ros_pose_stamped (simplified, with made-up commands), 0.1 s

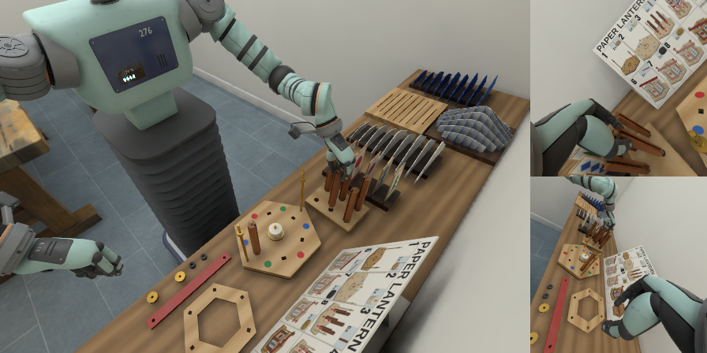R 460 -318 291, 0 0 -100, 64 77 0, 16, tips 13 20 104, 13 60 105, 5 36 62. L 565 201 177, 0 0 -100, -100 2 0, 6, tips 13 -27 104, 13 -54 105, 6 -37 56. Base. Camera 785 -234 689, -51 44 -74, 70 71 -7
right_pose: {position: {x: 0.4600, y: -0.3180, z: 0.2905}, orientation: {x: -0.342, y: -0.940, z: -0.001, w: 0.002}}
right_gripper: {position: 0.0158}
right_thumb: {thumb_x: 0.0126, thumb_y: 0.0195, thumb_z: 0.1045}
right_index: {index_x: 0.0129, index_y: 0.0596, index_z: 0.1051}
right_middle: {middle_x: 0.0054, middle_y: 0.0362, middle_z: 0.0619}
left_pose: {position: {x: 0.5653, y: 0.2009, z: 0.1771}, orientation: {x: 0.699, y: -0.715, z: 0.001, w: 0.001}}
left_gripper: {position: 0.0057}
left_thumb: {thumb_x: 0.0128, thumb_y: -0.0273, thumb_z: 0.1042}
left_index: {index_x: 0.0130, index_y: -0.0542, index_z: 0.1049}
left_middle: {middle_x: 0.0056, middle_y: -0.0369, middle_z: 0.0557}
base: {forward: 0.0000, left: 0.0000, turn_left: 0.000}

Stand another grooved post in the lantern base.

right_pose: {position: {x: 0.4599, y: -0.3181, z: 0.2905}, orientation: {x: -0.342, y: -0.940, z: -0.001, w: 0.002}}
right_thumb: {thumb_x: 0.0125, thumb_y: 0.0188, thumb_z: 0.1045}
right_index: {index_x: 0.0128, index_y: 0.0596, index_z: 0.1055}
right_middle: {middle_x: 0.0054, middle_y: 0.0364, middle_z: 0.0619}
left_pose: {position: {x: 0.5656, y: 0.1911, z: 0.1836}, orientation: {x: 0.693, y: -0.721, z: 0.001, w: 0.002}}
left_gripper: {position: 0.0000}
left_thumb: {thumb_x: 0.0131, thumb_y: -0.0344, thumb_z: 0.1021}
left_index: {index_x: 0.0140, index_y: -0.0470, index_z: 0.1026}
left_middle: {middle_x: 0.0056, middle_y: -0.0369, middle_z: 0.0545}
